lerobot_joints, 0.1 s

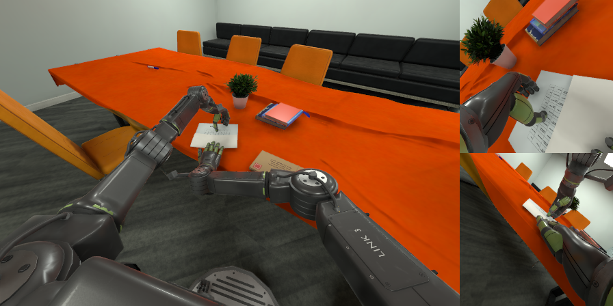R joints 74 -18 -106 70 -165 74 -81, 501 234 710, 40 8 -91, 89 20 41, 29, tips 55 104 74, 26 142 99, 5 153 102, -18 145 97, -40 123 85. L joints 72 20 -41 37 58 -64 -22, 715 247 774, 1 0 -100, -90 43 -1, 50, tips 15 -14 124, 21 -79 125, 4 -80 125, -12 -80 122, -27 -82 110. Torso joints 256. Camera 100 25 1228, 68 20 -70, 28 -96 0
{"right_j1.pos": 73.7, "right_j2.pos": -18.3, "right_j3.pos": -106.1, "right_j4.pos": 69.9, "right_j5.pos": -165.3, "right_j6.pos": 73.9, "right_j7.pos": -81.3, "right_grip.pos": 30, "right_thumb_x.pos": 55.4, "right_thumb_y.pos": 103.7, "right_thumb_z.pos": 74.0, "right_index_x.pos": 25.8, "right_index_y.pos": 142.2, "right_index_z.pos": 98.8, "right_middle_x.pos": 4.7, "right_middle_y.pos": 152.9, "right_middle_z.pos": 101.6, "right_ring_x.pos": -17.9, "right_ring_y.pos": 144.6, "right_ring_z.pos": 97.5, "right_little_x.pos": -39.5, "right_little_y.pos": 123.3, "right_little_z.pos": 84.9, "left_j1.pos": 72.1, "left_j2.pos": 20.2, "left_j3.pos": -40.6, "left_j4.pos": 37.1, "left_j5.pos": 58.2, "left_j6.pos": -64.1, "left_j7.pos": -22.0, "left_grip.pos": 52, "left_thumb_x.pos": 15.5, "left_thumb_y.pos": -14.4, "left_thumb_z.pos": 123.9, "left_index_x.pos": 20.9, "left_index_y.pos": -79.0, "left_index_z.pos": 125.3, "left_middle_x.pos": 4.1, "left_middle_y.pos": -79.6, "left_middle_z.pos": 125.0, "left_ring_x.pos": -12.4, "left_ring_y.pos": -79.9, "left_ring_z.pos": 121.7, "left_little_x.pos": -27.3, "left_little_y.pos": -82.1, "left_little_z.pos": 109.7, "t1.pos": 256.5}

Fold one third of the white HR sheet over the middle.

{"right_j1.pos": 73.6, "right_j2.pos": -18.8, "right_j3.pos": -107.4, "right_j4.pos": 68.9, "right_j5.pos": -165.0, "right_j6.pos": 73.1, "right_j7.pos": -80.3, "right_grip.pos": 29, "right_thumb_x.pos": 55.6, "right_thumb_y.pos": 103.7, "right_thumb_z.pos": 73.9, "right_index_x.pos": 26.8, "right_index_y.pos": 141.1, "right_index_z.pos": 98.8, "right_middle_x.pos": 4.8, "right_middle_y.pos": 152.9, "right_middle_z.pos": 101.6, "right_ring_x.pos": -17.2, "right_ring_y.pos": 144.3, "right_ring_z.pos": 97.5, "right_little_x.pos": -39.8, "right_little_y.pos": 123.2, "right_little_z.pos": 85.4, "left_j1.pos": 72.0, "left_j2.pos": 20.0, "left_j3.pos": -40.6, "left_j4.pos": 36.5, "left_j5.pos": 58.3, "left_j6.pos": -63.9, "left_j7.pos": -22.4, "left_grip.pos": 52, "left_thumb_x.pos": 15.6, "left_thumb_y.pos": -14.4, "left_thumb_z.pos": 124.7, "left_index_x.pos": 21.2, "left_index_y.pos": -79.8, "left_index_z.pos": 124.9, "left_middle_x.pos": 4.1, "left_middle_y.pos": -79.1, "left_middle_z.pos": 125.2, "left_ring_x.pos": -12.4, "left_ring_y.pos": -80.3, "left_ring_z.pos": 121.7, "left_little_x.pos": -27.2, "left_little_y.pos": -82.7, "left_little_z.pos": 109.7, "t1.pos": 256.4}
